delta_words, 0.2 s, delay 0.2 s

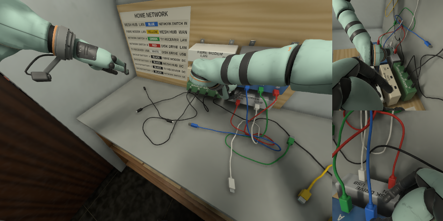R 271 271 368, 95 3 30, -2 100 -4, 16, tips 13 19 105, 13 60 105, 5 36 62. L -154 143 322, 16 75 64, -97 1 24, 15, tips 13 -20 104, 13 -59 105, 5 -36 62. Base. Head 17 27. Camera 414, -6 70 71, 100 9 0

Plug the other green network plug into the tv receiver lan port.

R left 46 near 14 tipaway 0 close 1t500500499i500500500m500500500 L right 0t501501500i500500500m500500500 B500500500
